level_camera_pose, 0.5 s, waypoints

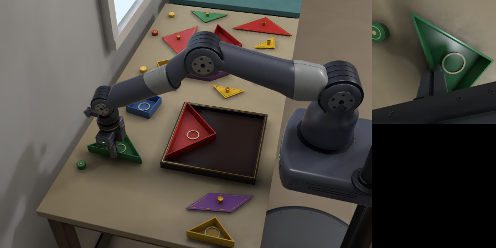R -252 1050 983, 0 100 0, 30 0 95, 4. Base. Camera 1075, -1 68 73, 100 2 0
R437762496500600500530500595004 B500500500

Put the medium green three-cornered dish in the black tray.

R437759496499600500530500595000
